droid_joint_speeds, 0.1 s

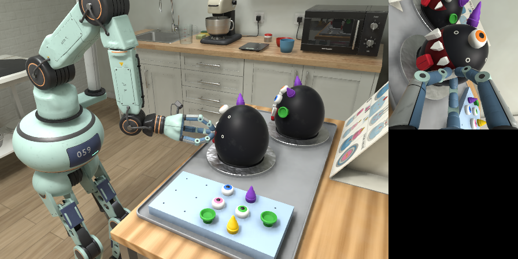R joints -5 42 132 -27 -80 60, 531 162 106, 84 52 -17, 53 -69 48, 8, tips 0 -11 145, 10 6 145, -11 7 146. Torso joints 292. Base. Camera 968 -554 561, -51 72 -47, 83 56 -4

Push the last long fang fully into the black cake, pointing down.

[0.00, 0.00, 0.00, 0.00, 0.00, 0.00, 0.93, 0.010, -0.122, 0.092, 0.139, 0.082, 0.150, -0.147, 0.084, 0.169, 0.000, 0.000, 0.000, 0.00]
